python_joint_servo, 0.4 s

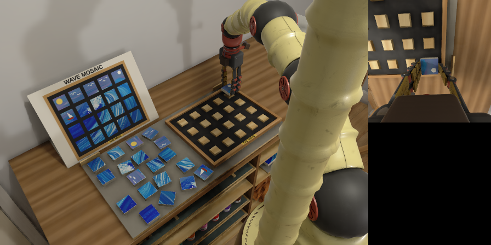R joints 12 61 14 48 -1 56 -120, 808 -166 81, 0 -1 -100, 95 32 -1, 50. Torso joints 263. Base. Camera -160 341 940, 68 -20 -70, -33 -94 -5
arm.servo_j([0.208, 1.062, 0.253, 0.845, -0.014, 0.976, -2.099])
arm.gripper.move(0.050)
torso.move(0.263)
base.move(0.000, 0.000, 0.000)

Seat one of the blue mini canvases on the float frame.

arm.servo_j([0.208, 1.094, 0.256, 0.828, -0.015, 0.958, -2.099])
arm.gripper.move(0.046)
